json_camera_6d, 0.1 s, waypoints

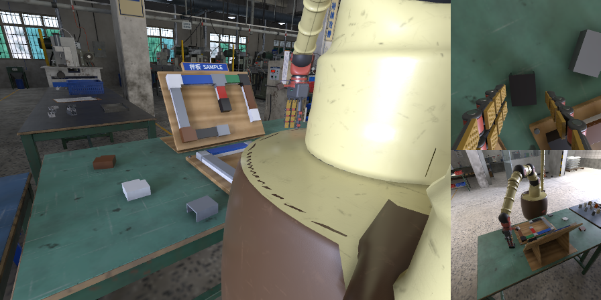R 297 -110 986, -3 94 34, 20 34 -92, 57. Base. Camera 307, 2 -93 -36
{"arm": {"position": [0.297, -0.110, 0.986], "rotation": [0.979, -0.046, 0.201, 0.204, 0.340, -0.918], "gripper": 0.057}, "base": [0.000, 0.000, 0.000]}

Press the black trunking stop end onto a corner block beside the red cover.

{"arm": {"position": [0.297, -0.111, 0.991], "rotation": [0.974, -0.062, 0.216, 0.224, 0.348, -0.910], "gripper": 0.057}, "base": [0.000, 0.001, 0.000]}
